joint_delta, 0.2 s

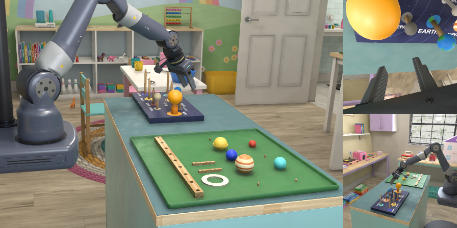R joints -22 40 76 2 32 -3, 630 238 131, 48 21 -85, -40 91 0, 44. Torso joints 447. Base. Camera 104 -1400 523, 26 92 -29, 97 -26 3

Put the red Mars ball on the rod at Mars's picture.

R550508496491517516500 B500500500
